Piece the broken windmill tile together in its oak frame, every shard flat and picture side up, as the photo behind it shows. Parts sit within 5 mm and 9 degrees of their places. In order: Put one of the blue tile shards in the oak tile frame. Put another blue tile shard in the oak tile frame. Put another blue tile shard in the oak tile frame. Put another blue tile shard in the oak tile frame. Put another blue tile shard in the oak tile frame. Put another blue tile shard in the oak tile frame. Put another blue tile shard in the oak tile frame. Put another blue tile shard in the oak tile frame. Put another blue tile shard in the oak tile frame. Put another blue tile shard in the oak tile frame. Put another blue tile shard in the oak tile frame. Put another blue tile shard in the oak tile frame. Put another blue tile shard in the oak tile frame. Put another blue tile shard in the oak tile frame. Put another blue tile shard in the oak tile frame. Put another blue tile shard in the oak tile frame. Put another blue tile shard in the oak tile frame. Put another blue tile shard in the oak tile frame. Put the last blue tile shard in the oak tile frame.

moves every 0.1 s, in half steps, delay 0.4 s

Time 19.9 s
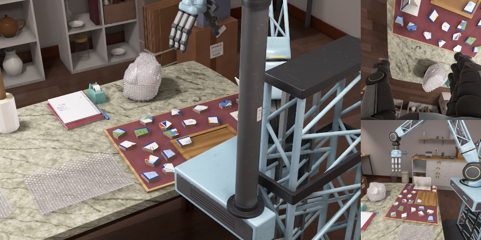C532 R512714722501600500423501437152t500408676i530590678m500590678r470590678e550594626

hold
B495500499
B484500495
B469500491
B456501487
B447501484
B444501485
B446501486
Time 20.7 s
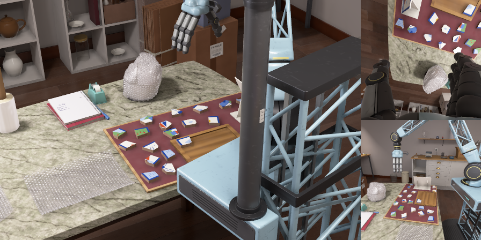C532 R518714718501600500422501438152t500408676i530590678m500590678r470590678e555594621

B453501487
B465500490
B480500495
hold
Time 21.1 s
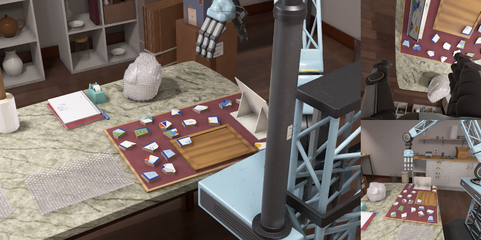C532 R541714701501600500419501441152t500408676i530590678m500590678r470590678e573594602

hold
hold
hold
hold
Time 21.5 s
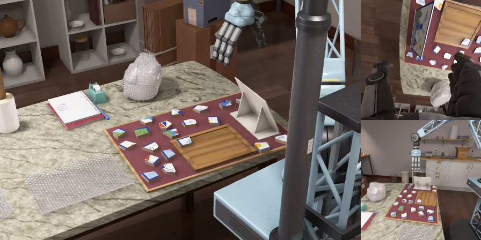C532 R550714693501600500418501443152t500408676i530590678m500590678r470590678e581593594

R500492500e500490500
R500476500e500476500
R500462500e500464500
R500464500e500462500
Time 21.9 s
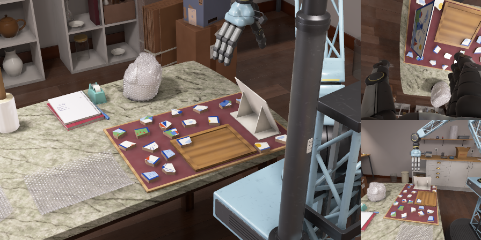C532 R550714694501600500418501443152t500408676i530590678m500590678r470590678e581594595

R500476500e500474500
Re500490500
hold
hold
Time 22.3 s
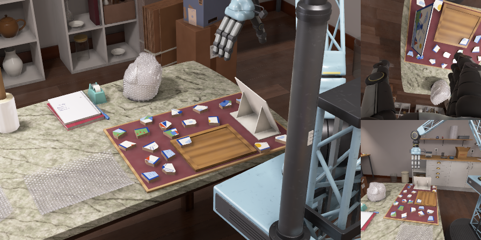C532 R550707694501600500418501443152t500408676i530590678m500590678r470590678e580587594

hold
hold
Ri500501499r500501499
Ri500509496r500509496
Ri500517491r500517491
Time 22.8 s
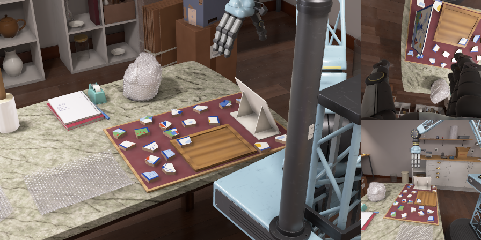C532 R550706694501600500418501443152t500408676i530590678m500590678r470590678e580586595

Ri500523487r500523487
Ri500519488r500519488
Ri500516489r500516489
Ri500510492r500510492
Ri500507495r500507495
Ri500505496r500505496
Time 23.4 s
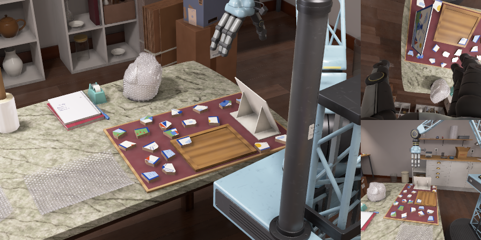C532 R550706694501600500418501443152t500407676i530609669m500590678r470609669e580586595

hold
R498494498498502500500i500502498r500502498
R499484494496504500500
R495470489492506501500e488496495
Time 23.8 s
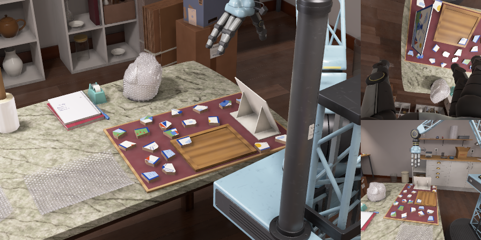C532 R550706694501600500418501443152t500407676i530622659m500590678r470622659e580586595

R491458487488508501500e481496494
R488446483486510501500e477496492
R484436478484510502500e477496490
R479424474481510504500e475494489
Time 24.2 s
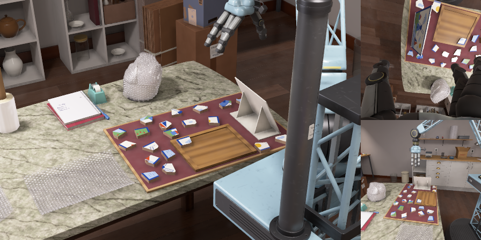C532 R550704693501600498417500445152t500407676i530624657m500590678r470624657e579585594

R475420471479510504500e475494489
R471418469481508506500e475496489
R471420469481506506500e477496490
R475424469483504506500e481498492
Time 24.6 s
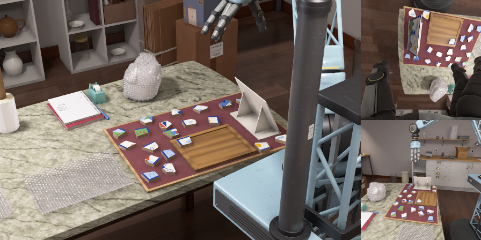C532 R547691689498599487413492452152t500407676i530625657m500590678r470625657e574584591

R479436474485502505500e485498492
R484452478490502503500e488500495
R487468487494502503500e492500497
R495486493496500502500e496500502
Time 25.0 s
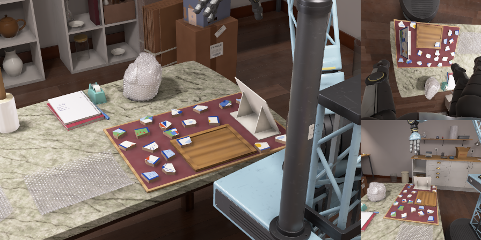C532 R541673682493597475411483458152t500407676i530625656m500590678r470625656e570582588

R500496500
hold
R500500500
hold
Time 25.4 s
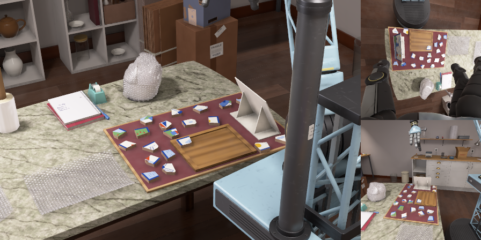C532 R537664678490595469411478461152t500407676i530625656m500590678r470625656e568582587

hold
R500502500
R500510500e500510500
R500522500e500524500
R500536500e500536500
R500548500e500540500
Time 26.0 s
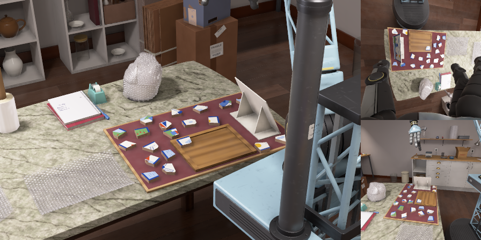C532 R537664678490594469411478461152t500407676i530625656m500590678r470625656e568582587

R500552500e500542502
R500544500e500542500
R500540500e500542500
R500538498e500540498
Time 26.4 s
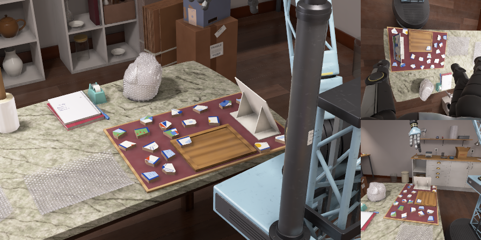C532 R537670678490594469411478461152t500407676i530625656m500590678r470625656e568589588

R500538500e500540500
R500538500e500540500
R500540500e500540500
R500536500e500540500
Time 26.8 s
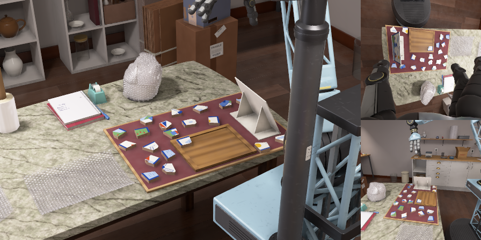C532 R537680678490594469411478461152t500407676i530625656m500590678r470625656e568598588

R500522500e500536498
hold
hold
hold
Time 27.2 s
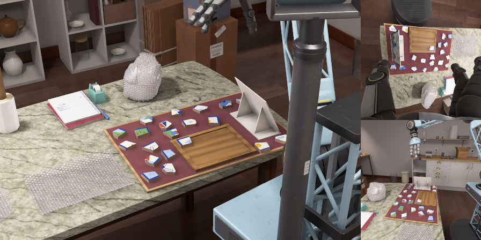C532 R537689678490594469411478461152t500407676i530625656m500590678r470625656e568607588

hold
hold
R494506497500504500500t500503500m500497500
R486510495502506500500t500506500m500494500
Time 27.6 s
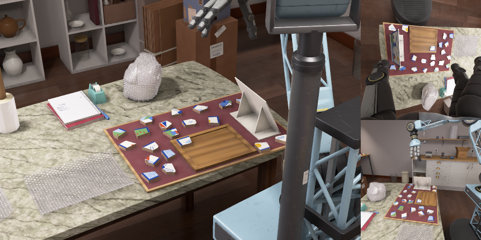C532 R537690678490594469411478461152t500407676i530625656m500590678r470625656e568609587

R477518490502510500500t500509500m500491500
R467524487502514498500t500510500m500490500
R461530484504516498500t500510500m500490500
R457532484504518498500t500509499m500490499
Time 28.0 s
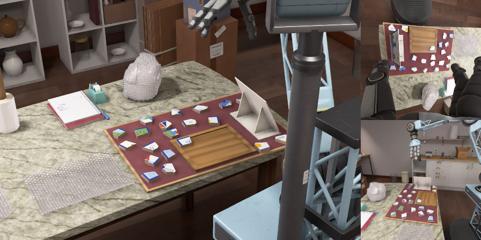C532 R536691677490594469410478462152t500409676i530625656m500588678r470625656e568609587

R458534482504518498500t500507499m500490499
R457536484504518498500t500506499m500490499
R458534482506518499500t500506500m500489500
R457534484506518499500t500507500m500489500
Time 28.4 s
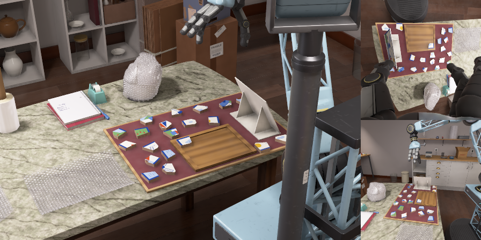C532 R529697675488595472406480471132t500421677i530625656m500576679r470625656e566607584

R457536484504518498500t500508500m500488500
R457536484504518498500t500509500m500488500
R458534482504518498500t500509500m500488500
R458534482504518498500t500509500m500488500
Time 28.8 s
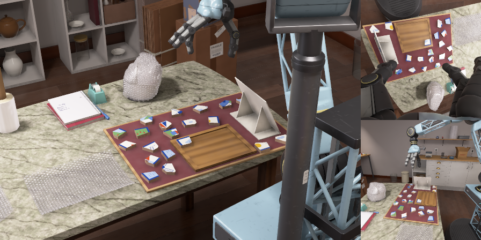C532 R520705671486596478403482484112t500428676i530625656m500563678r470625656e563606580

R457536484504518498500t500509500m500488500
R457536484504518498500t500509500m500488500
R456536481504518498500t500509500m500488500
R458536482504518498500t500509500m500495500
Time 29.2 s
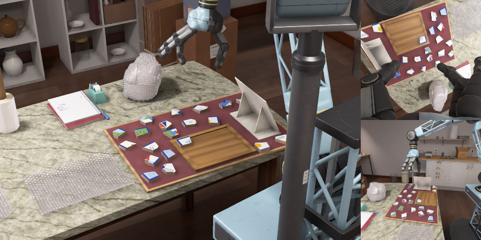C532 R510713668485597482401484497089t500437676i530625656m500549678r470625656e560606578

R457536484504518496500t500510500m500495500
R457536484502518496500t500511500
R455538483502518498500t500512500
R457536484504518498500t500512500
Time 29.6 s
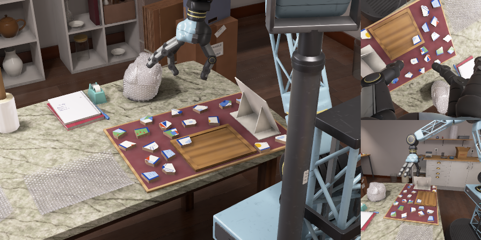C532 R500721664485598487402486511065t500447676i530625656m500535678r470625656e556606577

R458536482504518496500t500502499i500500501m500495499r500500501
R458536482502518496500t500509498i500497503m500483496r500497503
R455538483502518496500t500502500i500500501m500500501r500500501
R455538483502518496500t500503500m500500501
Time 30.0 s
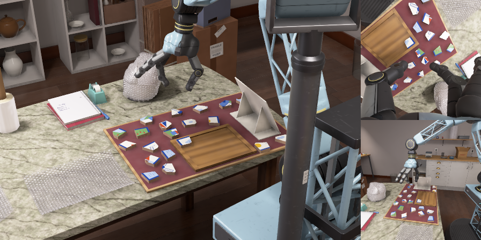C532 R491729661486599491404488524051t500458676i530625656m500532678r470625656e551607577

R456538481502518496500t500502501m500509502
R457536484502518496500
R457538484502518496500
R457538484502518496500
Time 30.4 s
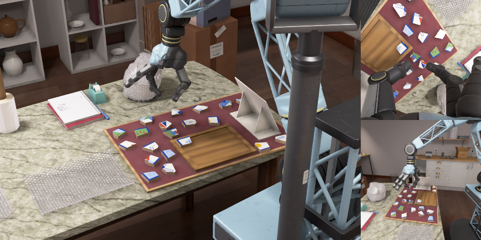C532 R481737657488599495408491537037t500465675i530624658m500525677r470624658e544610578

R456538481502518496500
R456538481502518496500
R455538483502518496500
R457538484502518496500
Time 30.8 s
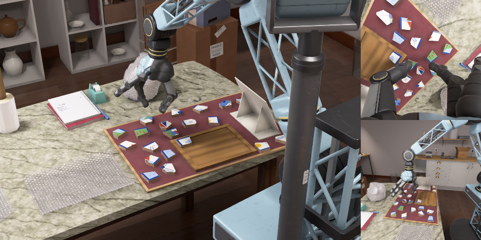C532 R472745654491600498414493550041t500466676i530625657m500531678r470625657e536613579

R457540484500518496500
R457540484500518496500
R461536486502516496500
R467530487502514496500
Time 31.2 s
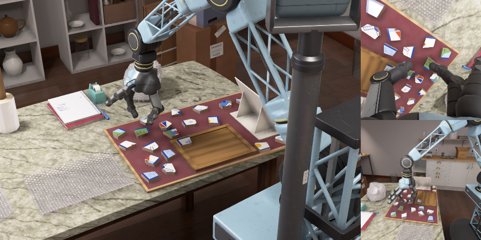C532 R462754650494600501421495561042t500467676i530625657m500531678r470625657e526617579

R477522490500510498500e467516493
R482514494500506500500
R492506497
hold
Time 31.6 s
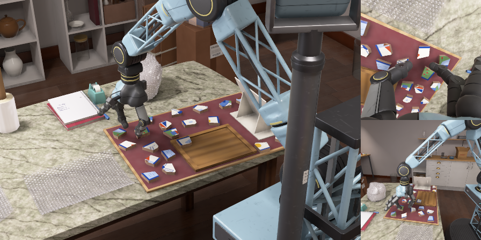C532 R453762647497600502430497571042t500467676i530625657m500531678r470625657e516623578

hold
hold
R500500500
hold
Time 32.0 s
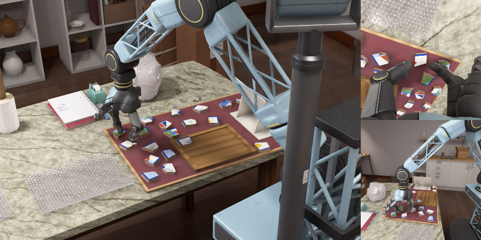C532 R450765646498600502433497574042t500467676i530625657m500531678r470625657e513624577

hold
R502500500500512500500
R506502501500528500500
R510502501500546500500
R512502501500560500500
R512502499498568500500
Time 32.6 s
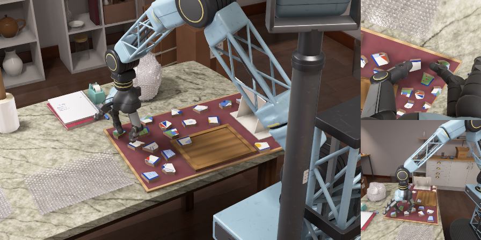C532 R450765646498600502435497576042t500467676i530625657m500531678r470625657e513624577

R512502499498570498500
R514502501500570498500e493502489
R512504501500570500500e500500496
R514502503500570500500e500500498
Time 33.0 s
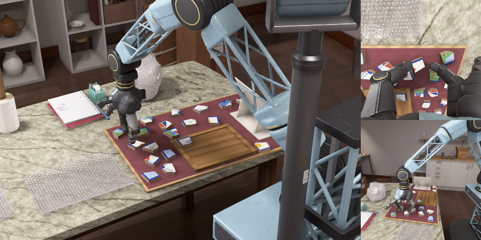C532 R453765646499600503473497596042t500467676i530625657m500531678r470625657e510625573

R512502501500568500500e500500500
R510502501500560500500e505498507
R508502501500544500500e504500504
R504500500500526500500
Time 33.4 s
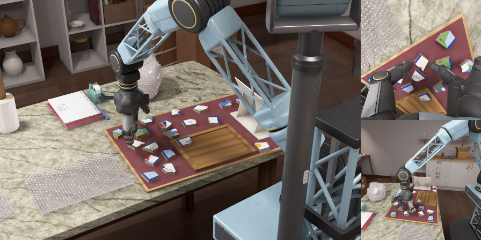C532 R456766647501600503526497597042t500467676i530625657m500531678r470625657e509625572

R502500500500512500500
hold
hold
hold
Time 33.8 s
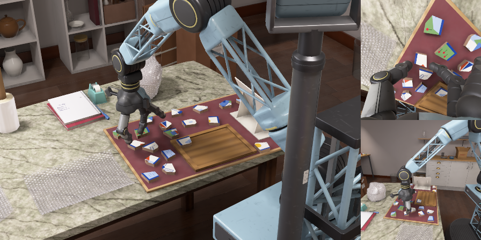C532 R457766647501600503557497582042t500467676i530625657m500531678r470625657e510625572

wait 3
R500514500
R500530500
R500538500
R502534500
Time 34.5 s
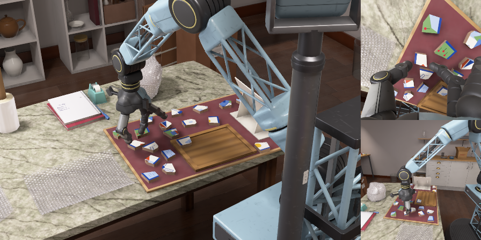C532 R458766647501600502559497581042t500467676i530625657m500531678r470625657e510625572

R502524500
R502514500
R502508500
hold
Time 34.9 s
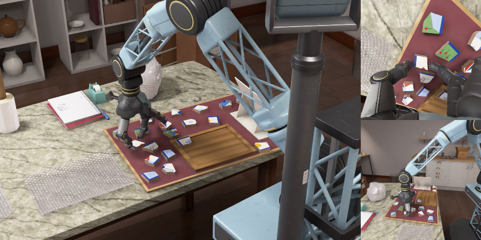C532 R457773647502600502558497581042t500467676i530625657m500531678r470625657e507628574

R502508500500500498500t500499500
hold
hold
hold
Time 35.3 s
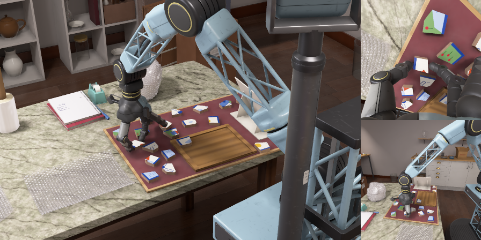C532 R457774647501600502558498581041t500467676i530625657m500531678r470625657e507628575

Rt500498501
R500506498
R500504498
R500502500
hold
Rt500498501
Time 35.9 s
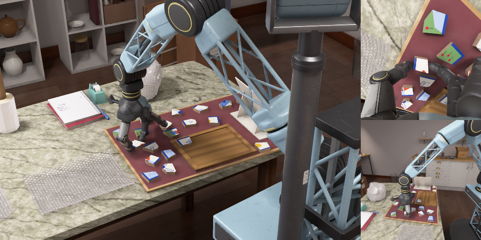C532 R458774647501600502558498581041t500467675i530625657m500531678r470625657e507629575

hold
hold
Rt500498501
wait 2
Rt500499501
Rt500504500m500496500
Rt500505500m500495500
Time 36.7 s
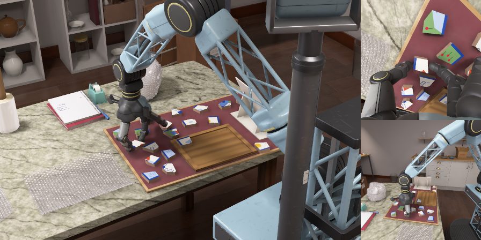C532 R458774647501600502558498581042t500466676i530625657m500531678r470625657e507628575

Rt500506500
Rt500506500m500495500
Rt500506500m500499500
Rt500503499i500499501m500496499r500499501
R504504500t500504498i500494505m500494498r500494505
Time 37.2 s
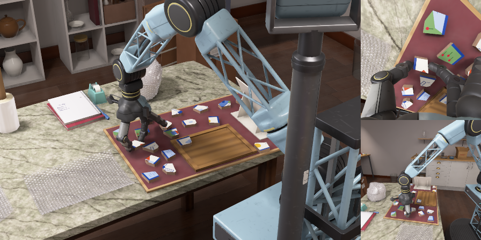C532 R457774647501600502558498581036t500468676i530625657m500528678r470625657e507628575

Ri500493506m500493498r500493506
R502500500t500505498i500493506m500493498r500493506
R502492500t500505499i500492506r500492506
R502478500i500493505r500493505
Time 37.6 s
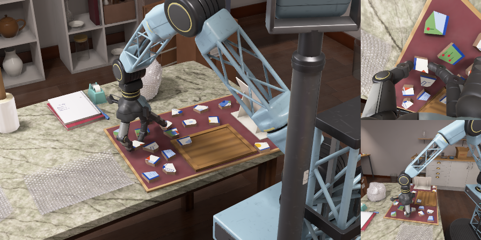C532 R457774647501600502558498581034t500470676i530623658m500527678r470623658e507628575

R500464500m500494499
R512466499500502500500t500504500i500496503m500495499r500496503
R531480495500508500500i500497502r500497502
R559490490498516502500
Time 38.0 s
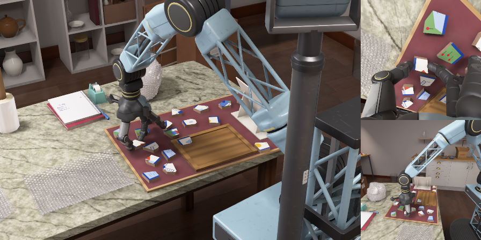C532 R458772647502600502558497581033t500470676i530614666m500526678r470614666e507627574

R586492485498522502500
R610494481498528502500
R623496478496532502500
R621500480496530502500
